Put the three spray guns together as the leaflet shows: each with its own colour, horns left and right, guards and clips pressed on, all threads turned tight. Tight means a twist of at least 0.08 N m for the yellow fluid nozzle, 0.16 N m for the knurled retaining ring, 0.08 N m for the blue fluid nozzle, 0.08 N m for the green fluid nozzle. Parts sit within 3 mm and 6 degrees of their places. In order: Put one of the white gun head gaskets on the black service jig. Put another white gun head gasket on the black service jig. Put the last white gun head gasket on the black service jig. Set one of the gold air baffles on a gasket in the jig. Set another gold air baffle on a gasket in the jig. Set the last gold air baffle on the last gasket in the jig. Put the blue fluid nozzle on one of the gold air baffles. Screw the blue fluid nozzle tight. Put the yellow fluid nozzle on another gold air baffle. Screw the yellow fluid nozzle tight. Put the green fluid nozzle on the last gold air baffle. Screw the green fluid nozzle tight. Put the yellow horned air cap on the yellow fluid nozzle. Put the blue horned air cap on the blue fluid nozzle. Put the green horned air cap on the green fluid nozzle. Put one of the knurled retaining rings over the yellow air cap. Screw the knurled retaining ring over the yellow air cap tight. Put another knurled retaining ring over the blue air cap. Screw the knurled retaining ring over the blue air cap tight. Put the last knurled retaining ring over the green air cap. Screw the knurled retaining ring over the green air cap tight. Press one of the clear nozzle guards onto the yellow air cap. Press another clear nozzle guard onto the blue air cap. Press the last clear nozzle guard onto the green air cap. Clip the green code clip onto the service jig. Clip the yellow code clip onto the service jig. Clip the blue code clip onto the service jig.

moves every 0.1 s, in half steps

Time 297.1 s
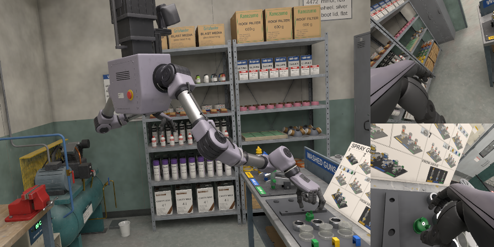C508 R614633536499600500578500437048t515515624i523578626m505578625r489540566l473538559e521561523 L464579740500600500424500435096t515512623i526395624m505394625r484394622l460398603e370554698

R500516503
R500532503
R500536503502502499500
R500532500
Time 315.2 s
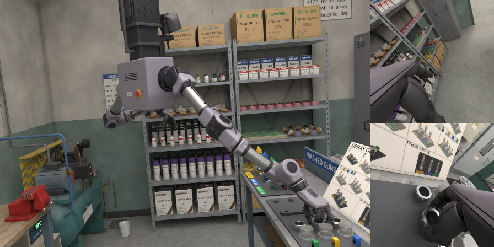C508 R615642519500600500578500437038t515521624i523574625m505573625r489540563l473538557e531551564 L464579786500600500424500435096t515512623i526395624m505394625r484394622l460398603e371553744

R500468500l500500498
R500458513500498500500t503528492i499485497r500500497l500500498
R500452536
R501454566501496502500r500501497l500501498
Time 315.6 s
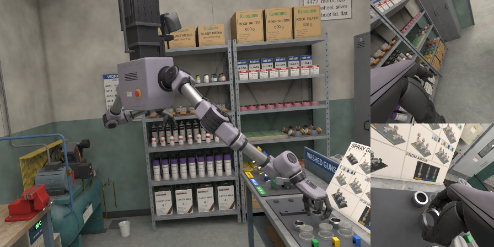C508 R615633523500600499578499437038t515520624i523573625m505572625r489540559l473538554e526542553 L464579786500600500424500435096t515512623i526395624m505394625r484394622l460398603e371553744

R500462591501490502500
R499468605502480499500
R498474611502472499500m500486496r500501499l500501498
R501476608501466502500
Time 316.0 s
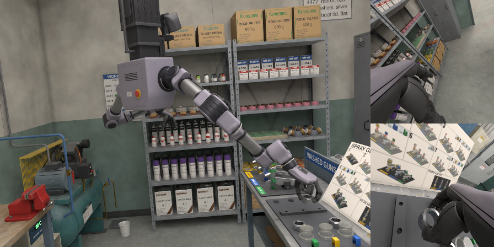C508 R614626544501600499586499448038t515520624i523573625m505572625r488541557l473539553e527530545 L464579786500600500424500435096t515512623i526395624m505394625r484394622l460398603e371553744

R504474609501462502500
R504474609501462502500r500501499l500501499
R502474610501462502500
R503472607503462500500
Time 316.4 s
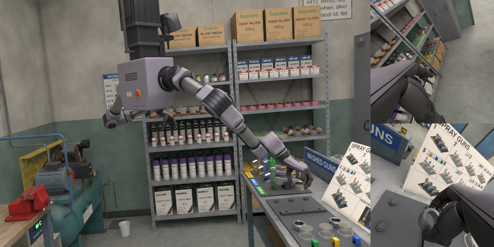C508 R614621568500600500597500475038t515520624i523573625m505572625r488542556l472540551e530525545 L464579786500600500424500435096t515512623i526395624m505394625r484394622l460398603e371554744

R503470604502462499500
R504468606500460500500
R504466606501460502500
R503458604501462502500
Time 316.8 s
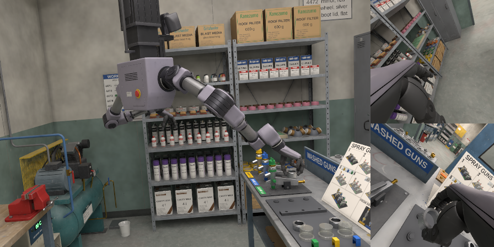C508 R615613592500600500600500504038t515520624i523573625m505572625r488543556l472540551e532526547 L464579786500600500424500435096t515512623i526395624m505394625r484394622l460398603e371554744

R501452598500462500500
R499446600502460499500
R499444595502462499500
R494446596500462500500
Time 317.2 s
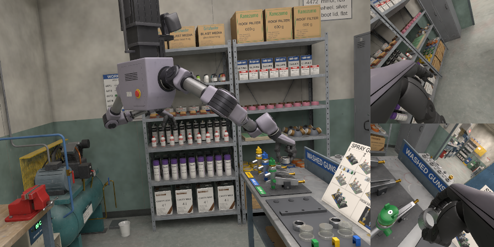C508 R615602613501600500595499532038t515520624i523573625m505572625r488543556l472540551e536526549 L464579786500600500424500435096t515512623i526395624m505394625r484394622l460398603e371554744

R485454598501462502500
R476466603501460502500
R474484602500462500500
R473496608500462500500t504528492
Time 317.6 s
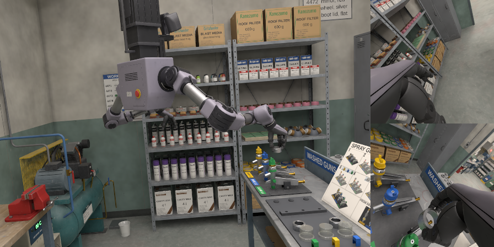C508 R610595634500600500582500558038t515520624i523573625m505572625r488543556l472540551e534545560 L464579786500600500424500435096t515512623i526395624m505394625r484394622l460398603e371554744

R475502611500460500500
R481504609500460500500
R483504608500462500500
R485502611500462500500
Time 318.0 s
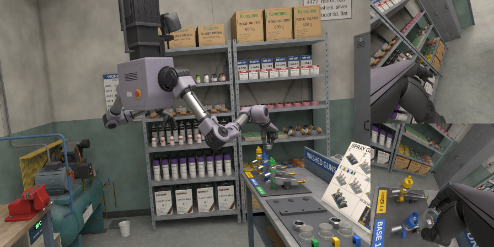C508 R605595659500600501561500579038t516520624i523573625m505572625r488543556l472540551e531567589 L464579786500600500424500435096t515512623i526395624m505394625r484394622l460398603e371554744

R490500607500462500500
R492498610500460500500
R492498610500462500500
R494502599500462500500
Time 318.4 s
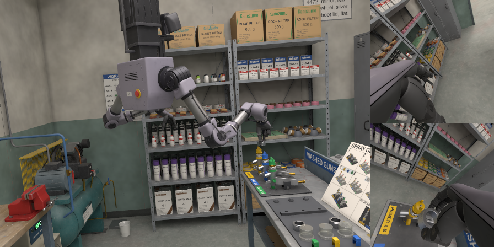C508 R603595683499600500536500593038t516520624i523573625m505572625r488543556l472540551e532572618 L464579786500600500424500435096t515512623i526395624m505394625r484394622l460398603e371554744

R495510578502462499500
R499520547500470497500
R499528518
R500522503500498500500
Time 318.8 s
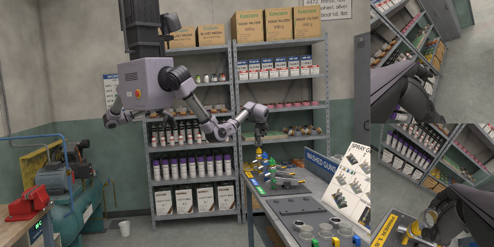C508 R602599695500600500515500599038t516520624i523573625m505572625r488543556l472540551e534570630 L464579786500600500424500435096t515512623i526395624m505394625r484394622l460398603e371554744

hold
hold
hold
hold
R500504497
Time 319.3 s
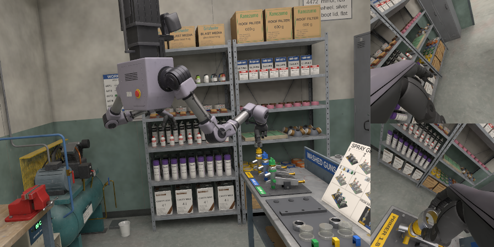C508 R602600695500600500515500599038t516520624i523573625m505572625r488543556l472540551e534570630 L464579786500600500424500435096t515512623i526395624m505394625r484394622l460398603e371554744

R500508497
R500510497
R500510497
R502510499
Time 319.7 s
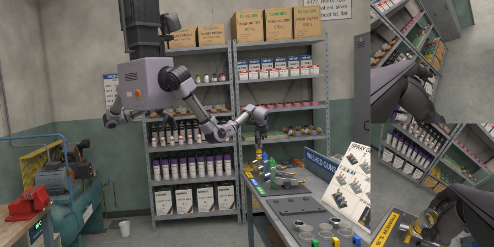C508 R602602694500600500516500599038t516520624i523573625m505572625r488543556l472540551e533570630 L464579786500600500424500435096t515512623i526395624m505394625r484394622l460398603e371553744

R500510500
R500510500
R500512500
R500512500
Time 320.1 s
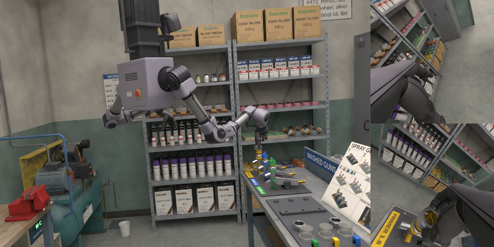C508 R602605694500600500515500599037t516520624i523574625m505571625r488543556l472540551e533570629 L464579786500600500424500435096t515512623i526395624m505394625r484394622l460398603e371553744

R500510500
R500510500
R500512500
R500512500
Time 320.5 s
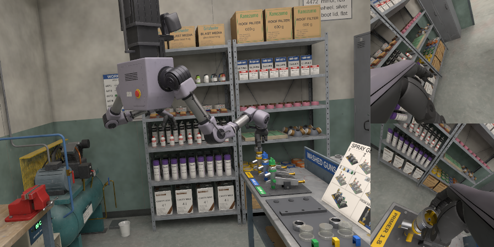C508 R602607694500600500516500599037t516520624i523574625m505571625r488543556l472540551e532571629 L464579786500600500424500435096t515512623i526395624m505394625r484394622l460398603e371554744

R500510500
R500510503
R500512503
R500512500
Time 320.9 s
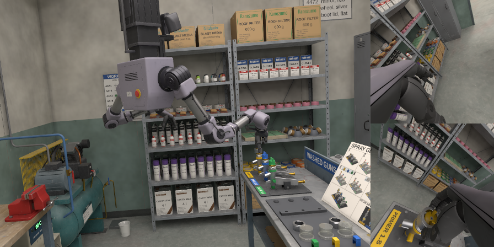C508 R602609694500600500516500599037t516520624i523574625m505571625r488543556l472540551e532571630 L464579786500600500424500435096t515512623i526395624m505394625r484394622l460398603e371553744

R499514498
R497514500
R498512501t501526493i499486497m500490497
R498512501t501521495i499488498m500492498
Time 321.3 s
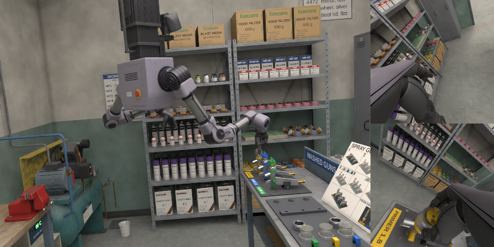C508 R602612694500600500516500599037t515520624i523574625m505571625r488543556l472540551e532571630 L464579786500600500424500435096t515512623i526395624m505394625r484394622l460398603e371554744

R500512500t501520496i499489498
R499512498m500491497
R496498498t504523494i499487497m500490496
Rm500491497
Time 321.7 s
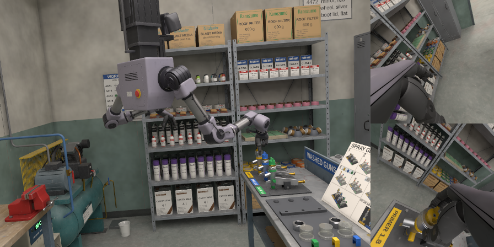C508 R603613694500600501516499599038t514520624i523574625m505572625r488543556l472540551e532571630 L464579786500600500424500435096t515512623i526395624m505394625r484394622l460398603e371554744

Rm500490497
R497500500
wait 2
R496500498498514501500t505524494m500489497
R496500498498534501500t505523494
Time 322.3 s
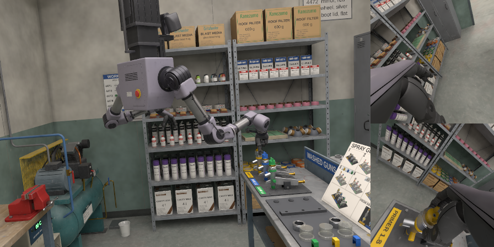C508 R603613694500600500520500598037t514521624i523574625m505572625r488543556l472540551e531571630 L464579786500600500424500435096t515512623i526395624m505394625r484394622l460398603e371553744

R496502498500562500500t505521495i499487498m500490497
R496502498500586500500t504520495i499488498m500491497
R496502501500596500500t503519496
R496502501498598501500t503518496i499488498
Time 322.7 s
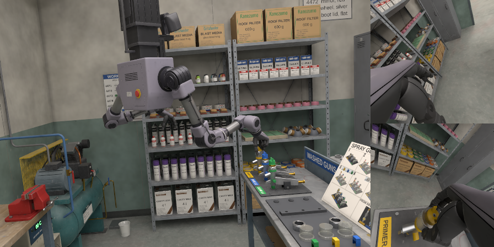C508 R603613694500600501570500571038t515520624i523574626m505572625r488543556l472540551e518576634 L464579786500600500424500435096t515512623i526395624m505394625r484394622l460398603e371554744

R497502500498598501500i499489498m500492498
R497502500499598498500
R497502502499600498500m500493498
R498502501497600500500
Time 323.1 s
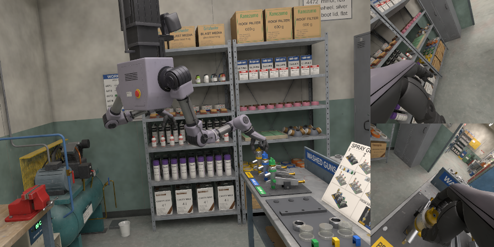C508 R602613694500600501600500506038t515520624i523574626m505571625r488543556l472540551e511574647 L464579786500600500424500435096t515512623i526395624m505394625r484394622l460398603e371554744

R500502503498600501500
R500500503500600500500
R500500503499600498500
R501502502497598500500
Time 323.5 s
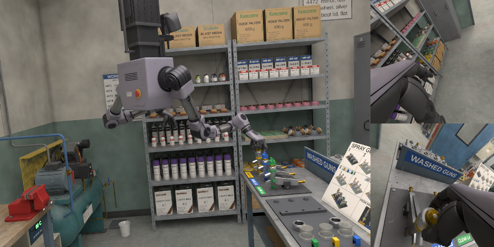C508 R602613694500600501578500438038t515520624i523573625m505571625r488543556l472540551e517566659 L464579786500600500424500435096t515512623i526395624m505394625r484394622l460398603e371554744

R501500502498600501500
R503500500500594500500
R502500499500558500500
R503498498500522500500
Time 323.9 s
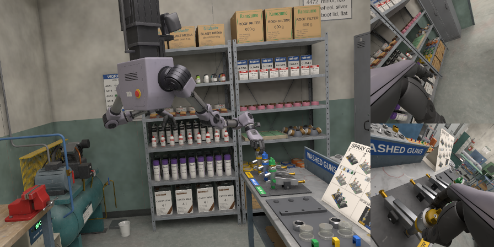C508 R602613694500600500528500404038t514520624i523573625m505571625r488543556l472540551e531552669 L464579786500600500424500435096t515512623i526395624m505394625r484394622l460398603e371554744

Rt505518496i499491498
hold
Rt503514498i499493499m500495499
R504500499500498500500t501505500i500498500m500499500
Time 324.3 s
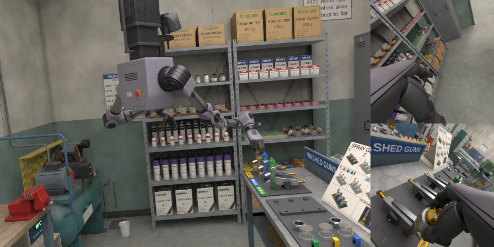C508 R601613694500600500527500404038t515519624i523573625m505571625r488543556l472540551e531552669 L464579786500600500424500435096t515512623i526395624m505394625r484394622l460398603e371553744

Rt499500500i500501500m500501500
R506500498500496500500
R506500498500488500500t500500499i500501500m500501500
R503502500500456500500t501500500i500501500m500501500
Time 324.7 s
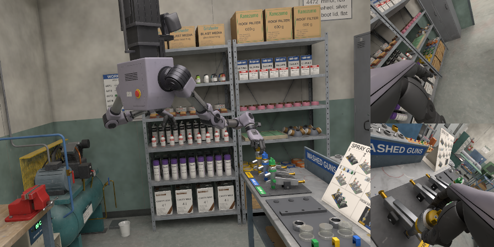C508 R602613694500600500531500405042t513516624i523574625m505573625r488543556l472540551e531553669 L464579786500600500424500435096t515512623i526395624m505394625r484394622l460398603e371554744

R500502500500420500500t501499500i500503500m500503500
R499502498500404500500t501498500i500503500m500503500
R500500500502400499500
R501498502502398499500t500499500m500502500r500499503l500499503
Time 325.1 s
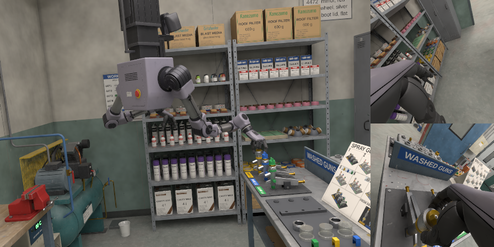C508 R602613694499600500583501445047t515515624i523577625m505576625r488543556l472540551e517567658 L464579786500600500424500435096t515512623i526395624m505394625r484394622l460398603e371553744

R500500500500400497500t500501500r500499505l501498505
R500500500502402499500m500501500r500499506l501498506
R500500500502400499500r500499506l500499505
R500498500502400499500r500499505l500499504
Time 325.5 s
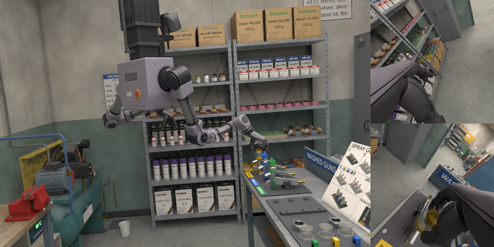C508 R602613694500600499599500517047t515515624i523577625m505577625r489541562l473538557e511575646 L464579786500600500424500435096t515512623i526395624m505394625r484394622l460398603e371553744

R500498500503400500500
R501498502501400502500r500499502
R500500500501400502500
R498500501501398502500r500500501
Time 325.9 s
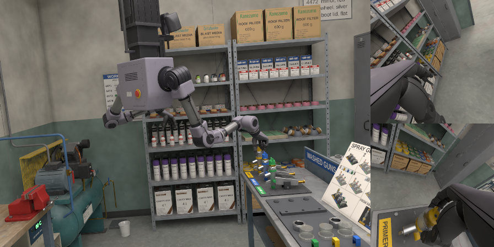C508 R602613694500600499561501579047t515515624i523577625m505577625r489540566l473537559e520575634 L464579786500600500424500435096t515512623i526395624m505394625r484394622l460398603e371553744

R500498500501398502500
R500498500502400503500
R500498500502400503500
R500498500502400503500
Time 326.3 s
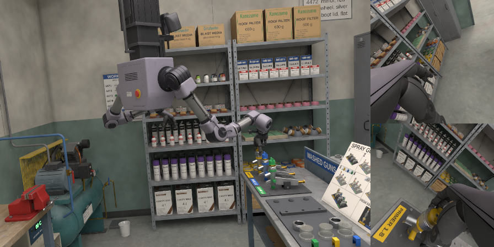C508 R602614694501600499490501599047t515515624i523577625m505577625r489540566l473537559e537568632 L464579786500600500424500435096t515512623i526395624m505394625r484394622l460398603e371553744

R500496500500402503500
R500496500500408503500
R501498502500418503500
R500498500500438503500
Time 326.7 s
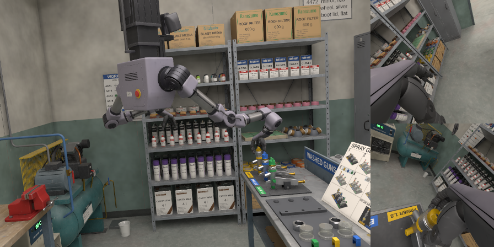C508 R602614694500600500429500571047t515515624i523577625m505577625r489540566l473537559e551551646 L464579786500600500424500435096t515512623i526395624m505394625r484394622l460398603e371554744

R497496500500468500500
R497498500500490500500
hold
hold
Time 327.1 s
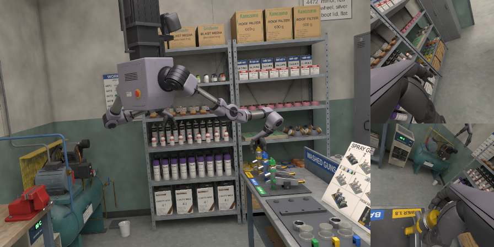C508 R602613694500600500420500559047t515515624i523577625m505577625r489540566l473537559e553545651 L464579786500600500424500435096t515512623i526395624m505394625r484394622l460398603e371554744

hold
hold
R500500500500502500500t500502500i500499500m500499500
R501500502500504500500t500505500i500495500m500495500
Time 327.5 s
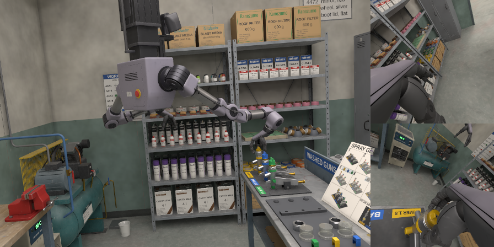C508 R602613694500600500420500560047t515516624i523577625m505577625r489540566l473537559e553546651 L464579786500600500424500435096t515512623i526395624m505394625r484394622l460398603e371554744

R501500502500506500500
R501500502500510500500t501500500i500495500m500495500
R500502500500538500500t500501500i500499500m500499500
R500500500500568500500t501508499i500497499m500497499r500500499l500500499
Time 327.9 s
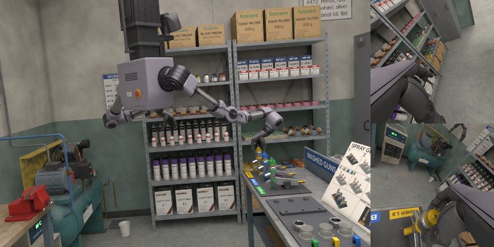C508 R602613695500600500429500571042t515517624i523574626m505573626r489540566l473537559e551551647 L464579787500600500424500435096t515512623i526395624m505394625r484394622l460398603e371553744

R499502498500584500500t501516497i500494498m500495498r500500497l500500498
R500500500500596500500t501519496i499492498m500492497l500500497
R501500502500600500500t502517497r500500497
R501500502502600499500t502517497i499490499m500491498r500500497l500500498
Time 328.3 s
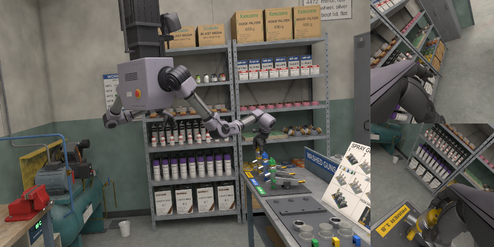C508 R602613694499600499489501599039t514520624i523573625m505573625r489540563l473537557e537567633 L464579786500600500424500435096t515512623i526395624m505394625r484394622l460398603e371553744

R501500502502602499500l500500498
R501500502502600499500r500500497l500500498
R501500502500600500500
R503500500499598498500i499491498r500501497l500501498
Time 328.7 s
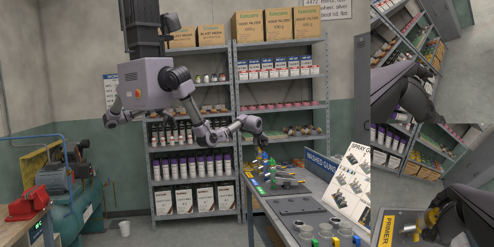C508 R602613694499600501561500579038t515519624i523573625m505573625r489540560l473537554e521575633 L464579786500600500424500435096t515512623i526395624m505394625r484394622l460398603e371554744

R503500500499600498500
R502500499497600500500
R502500499497600500500r500501498l500501498
R503500500497598500500
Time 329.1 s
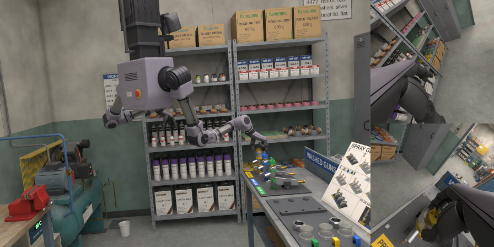C508 R602613694499600501599501517038t515519624i523573625m505572625r488541557l473538552e511575645 L464579786500600500424500435096t515512623i526395624m505394625r484394622l460398603e371554744

R502500499499600498500
R502500499499600498500
R502500499498602501500t501518496r500501499l500501499
R502500499498600501500
